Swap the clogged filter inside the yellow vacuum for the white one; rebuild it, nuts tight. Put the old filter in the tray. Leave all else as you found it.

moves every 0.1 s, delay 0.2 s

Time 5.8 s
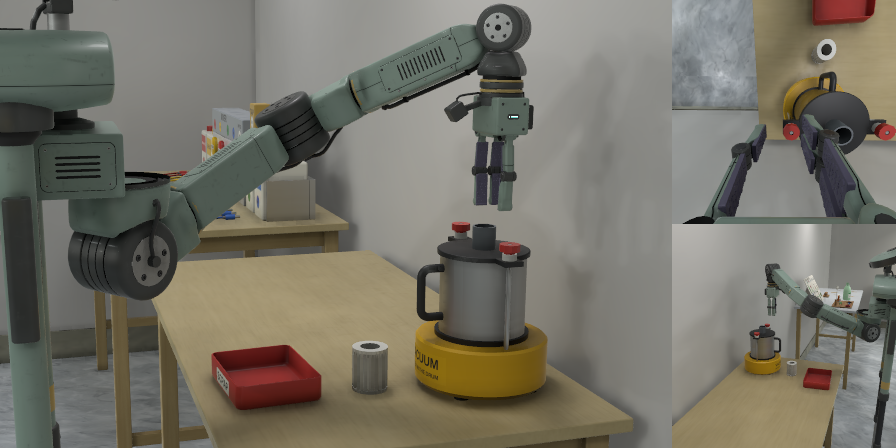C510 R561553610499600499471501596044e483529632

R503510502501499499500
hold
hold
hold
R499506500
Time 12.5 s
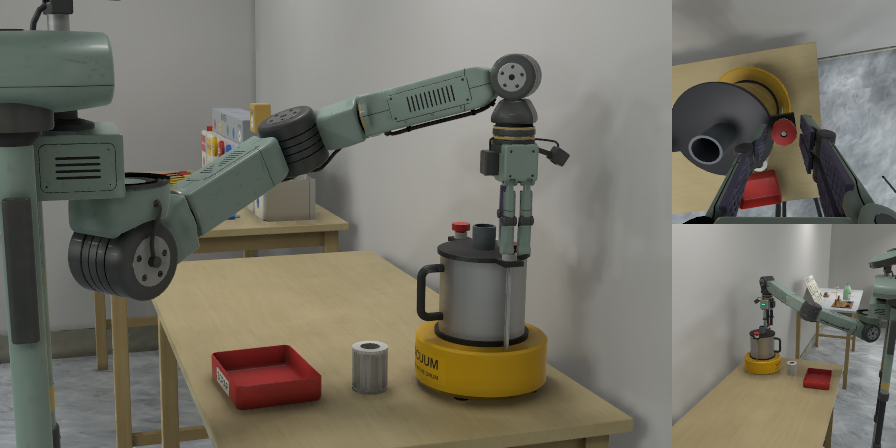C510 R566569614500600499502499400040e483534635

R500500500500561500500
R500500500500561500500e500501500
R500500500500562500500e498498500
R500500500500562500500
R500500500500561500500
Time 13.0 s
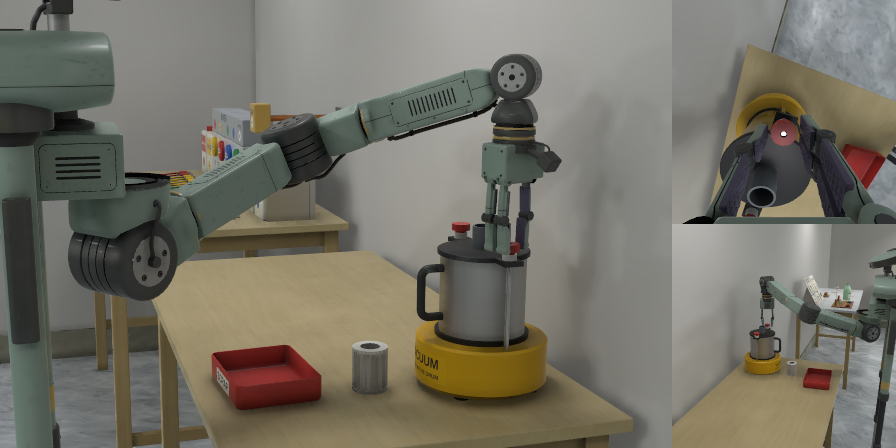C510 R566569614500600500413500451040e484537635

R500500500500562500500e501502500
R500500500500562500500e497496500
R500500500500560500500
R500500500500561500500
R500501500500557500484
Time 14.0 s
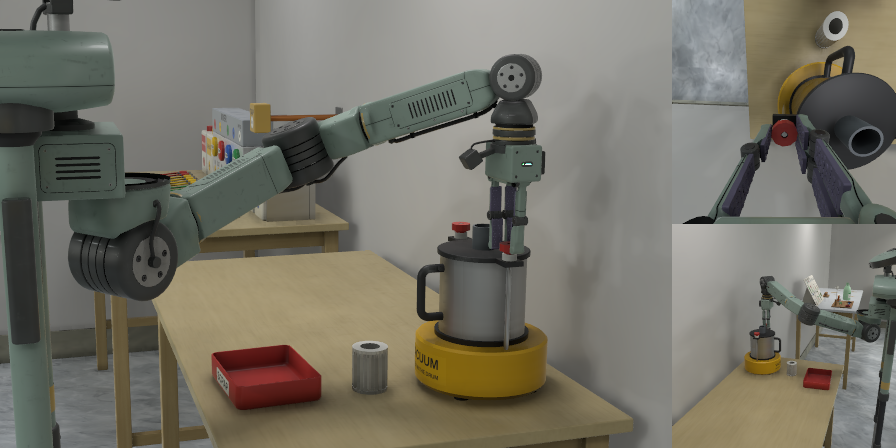C510 R566569614500600500465500594030e484539636

R500499501500437500500
R500499501500436500500
R499499501500437500500
R499499501500436500500
R499499500500436500500
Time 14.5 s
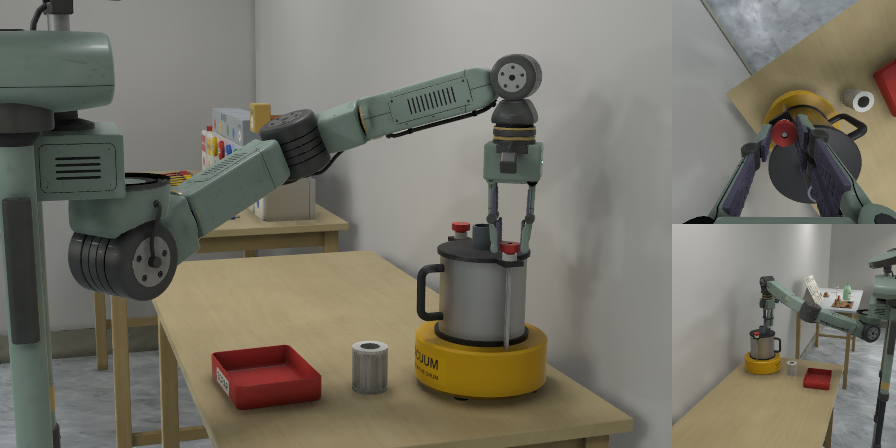C510 R567569614500600500401500516029e483536635

R499499500500438500500
R499499500500437500500
R499499500500436500500e495486496
R499499500500438500500
R499499500500438500500
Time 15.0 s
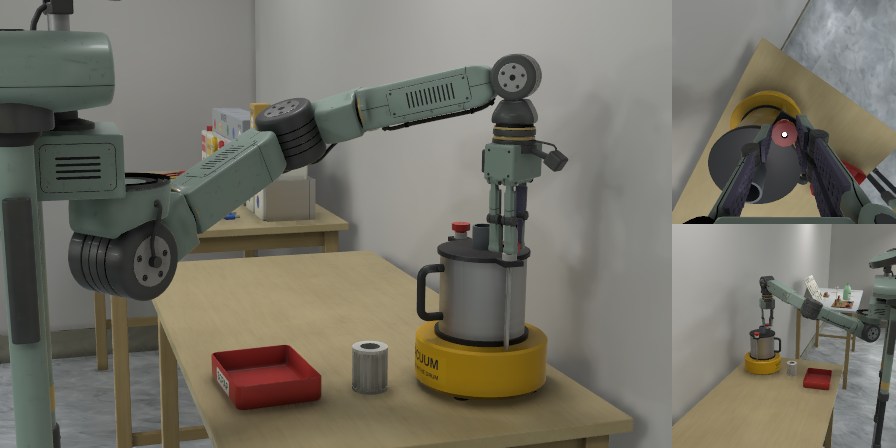C510 R567569614500600500453500412029e481530634

R499499500500437500500
R499499499500436500500e500499500
R499499499500437500500
R499499499500437500500e502501500
R499499499500437500500e501500499
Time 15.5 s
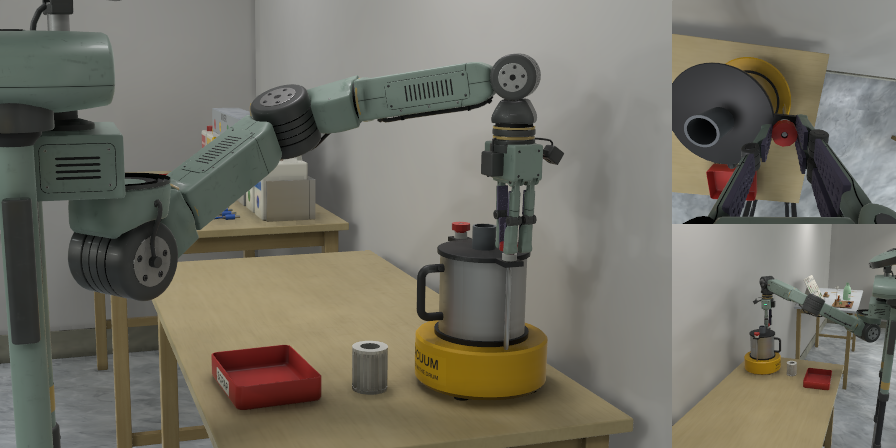C510 R566569614500600500549500413029e480526633

R500499499500437500500e501502500
R500499499500436500500e501502500
R500499499500436500500
R500499499500441500500e499497499
R500499500500462500500
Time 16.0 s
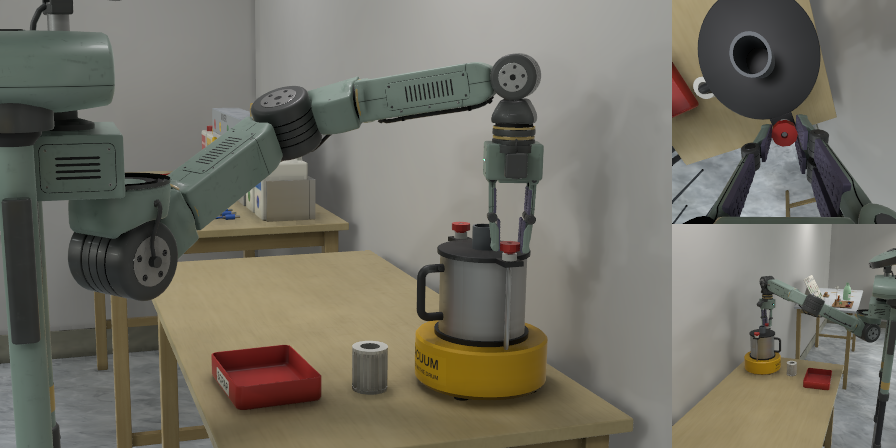C510 R566569614500600500600500507029e480527633

hold
hold
hold
R500499500500506500511
R500499500500514500500
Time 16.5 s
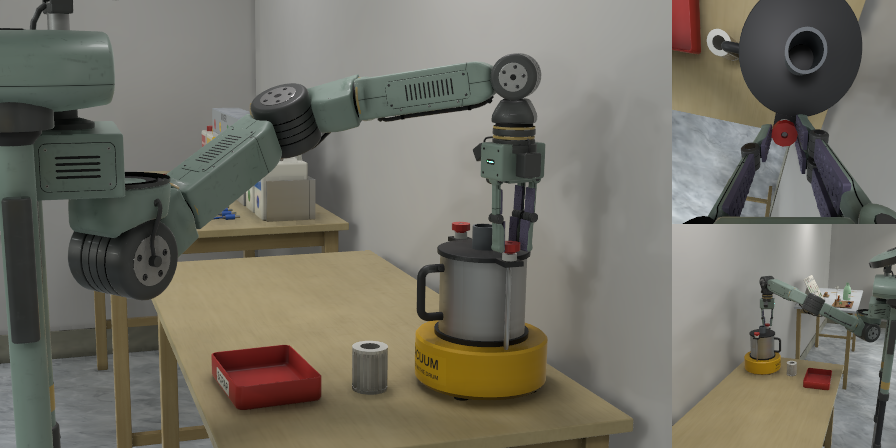C510 R566569614500600500587500549029e480526633

R500500500500533500500
R500501500500550500500
R500501500499560500500
R500500500500561500500
R500500500500562500500
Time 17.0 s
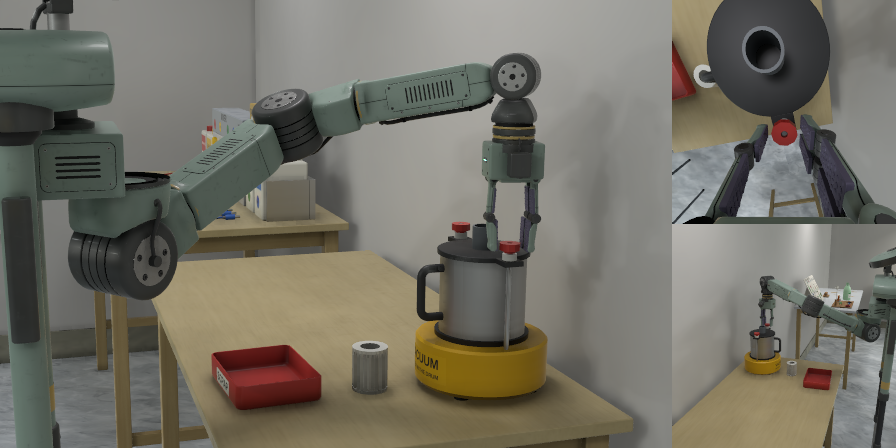C510 R566569614500600500600500498040e480528633

R500500499500562500500
R500500500500561500500
R500500500500562500500
R500500501500562500500
R500500500500561500500
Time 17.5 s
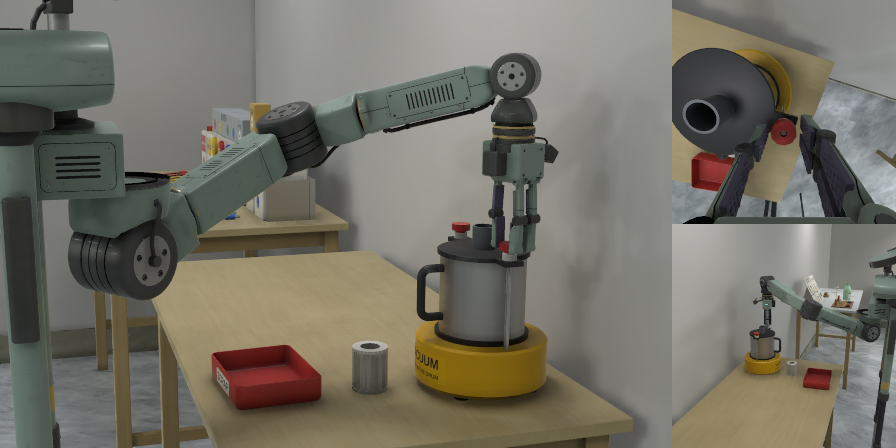C510 R566569614500600500544500410040e482533635

R500500500500560500500
R500500500500561500500
R500500500500561500500
R500500500500562500500e500499499
R500501499500562500500
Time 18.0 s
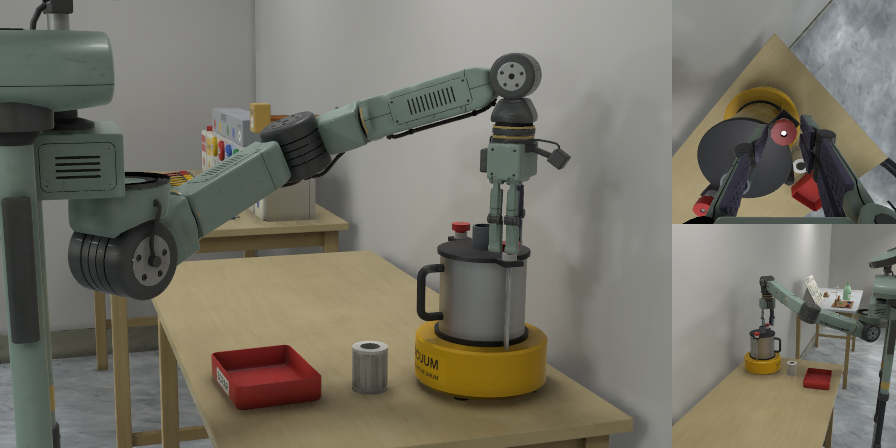C510 R566569614500600500442500418040e483536636

R500500500500561500500
R500500500500562500500
R500500500500562500500e500495499
R500500500500561500500
R500499500500561500500
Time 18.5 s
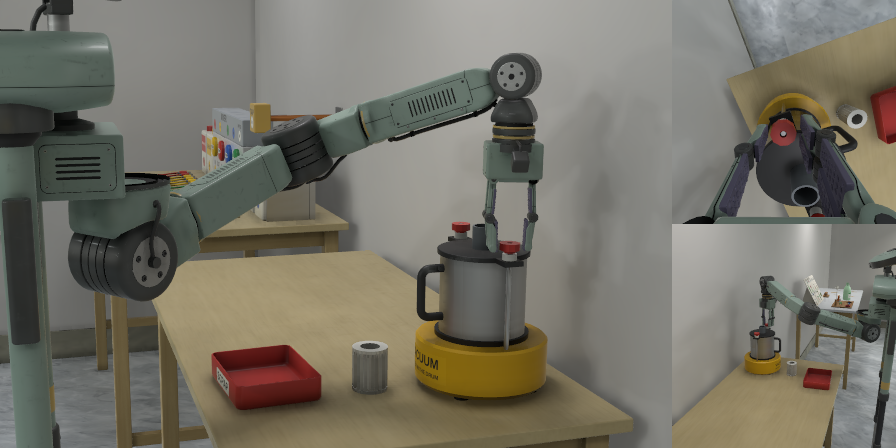C510 R566569614500600500401500514040e484538636

R500501500500561500500
R501501500500557500484
R500500500500538500500
R500499500500514500500
R500500500500481500500
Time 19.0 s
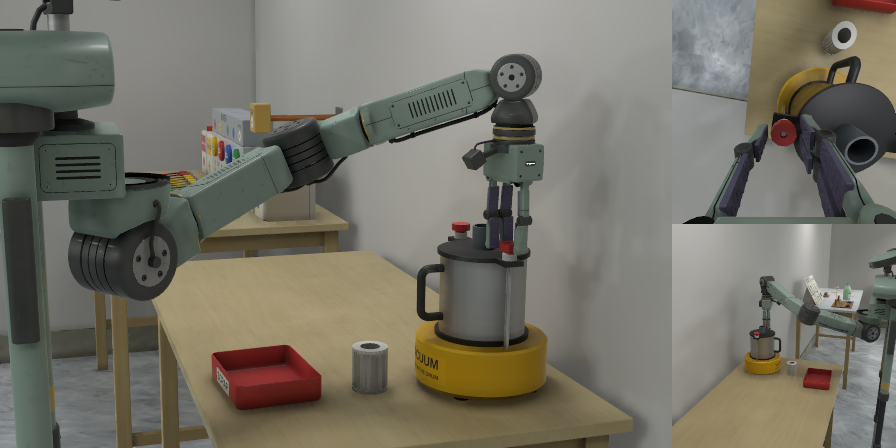C510 R566569614500600500462500592039e484539636

R500500500500454500500
R500500500500439500500
R500500500500436500500
R500500500500436500500
R500500500500437500500
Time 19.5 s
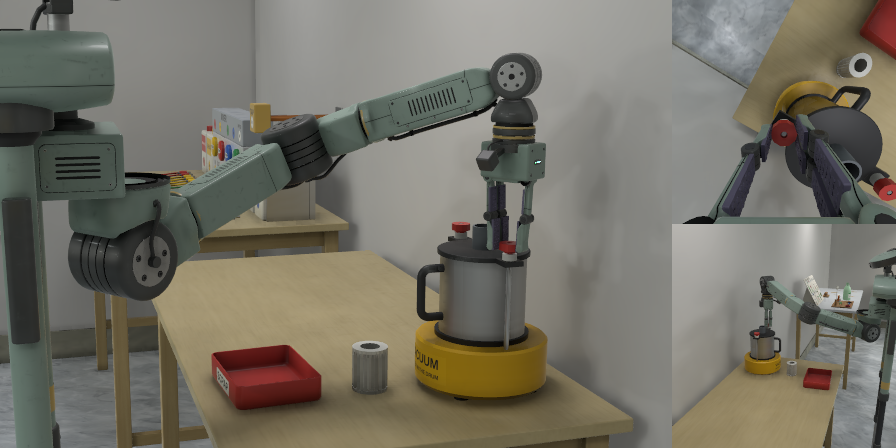C510 R566569614500600500417500556029e484537636

R500500500500437500500
R500500500500436500500
R500500500500437500500
R499500500500437500500
R499500500500436500500
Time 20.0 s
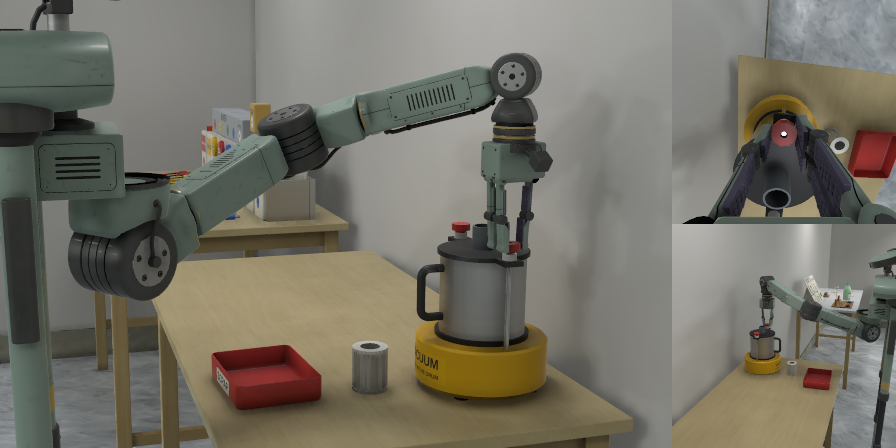C510 R566569614500600500413500451029e482533635

R499500500500437500500e496486496
R499500500500437500500
R499500500500437500500
R499500500500437501500e499496498
R499500500500437501500e501500499
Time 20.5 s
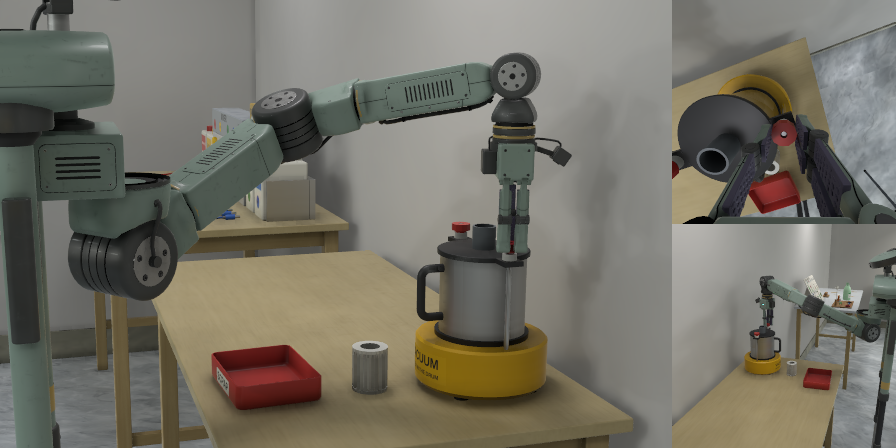C510 R566568614501600500518500402029e480526633

R499500500500436500500
R499500500500438500500e501500500
R499500500500438500500
R499500499500437500500e501503501
R499500500500436500500e502503501
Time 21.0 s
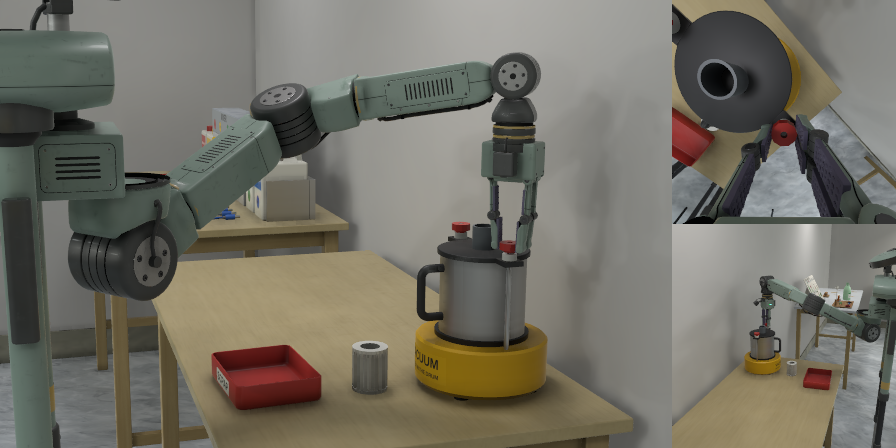C510 R566568614500600500593500462029e480526632

R500500500500442500500
R500500500500462500500
R500500500500485500500
hold
hold
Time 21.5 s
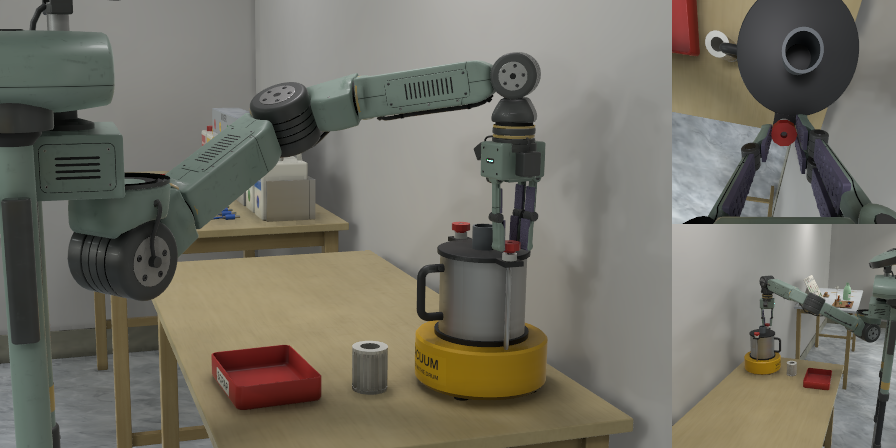C510 R566568614500600500587500549029e480525632

R500500500500506500511
R500500500500515500500
R500500499500533500500
R500500500500550500500
R500500500500559500500
